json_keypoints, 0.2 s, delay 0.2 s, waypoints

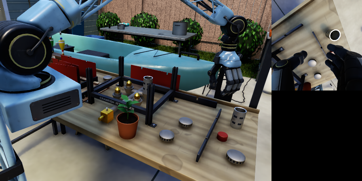R 789 -314 182, -2 -4 -100, -33 -94 5, 64, tips 0 -44 176, 30 42 178, 0 43 178, -30 42 178. Base. Camera -96 -614 544, 65 63 -42, 71 -71 3
{"arm": {"points": [791.6, -309.2, 302.1, 803.1, -274.6, 180.4, 775.2, -353.5, 184.2], "thumb": [0.0, -44.1, 175.9], "index": [30.3, 42.0, 177.9], "middle": [0.0, 43.0, 178.3], "ring": [-30.3, 41.8, 178.3]}, "base": [0.0, 0.0, 0.000]}

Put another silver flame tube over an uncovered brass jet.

{"arm": {"points": [811.4, -388.6, 267.0, 815.3, -352.2, 145.1, 806.2, -436.1, 149.1], "thumb": [0.0, -43.6, 176.0], "index": [30.3, 42.3, 177.9], "middle": [0.0, 43.2, 178.3], "ring": [-30.3, 41.9, 178.3]}}
